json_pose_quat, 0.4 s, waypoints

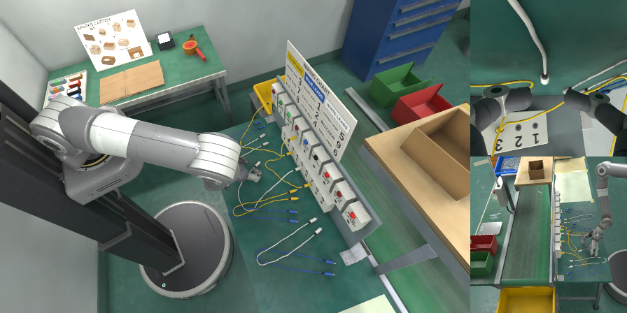R 530 -36 788, 70 26 -66, -25 96 12, 34, tips 0 -30 157, 30 125 157, 0 27 160, -30 125 157. Base. Camera 286 -576 1781, 17 53 -83, 87 -48 -13
{"arm": {"position": [0.530, -0.036, 0.788], "rotation": [0.397, -0.090, 0.908, 0.103], "gripper": 0.034, "thumb": [0.000, -0.030, 0.157], "index": [0.030, 0.125, 0.157], "middle": [0.000, 0.027, 0.160], "ring": [-0.030, 0.125, 0.157]}, "base": [0.000, 0.000, 0.000]}

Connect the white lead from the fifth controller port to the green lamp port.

{"arm": {"position": [0.551, -0.030, 0.770], "gripper": 0.024, "thumb": [0.000, -0.025, 0.158], "index": [0.030, 0.125, 0.156], "middle": [0.000, 0.022, 0.160], "ring": [-0.030, 0.124, 0.157]}}
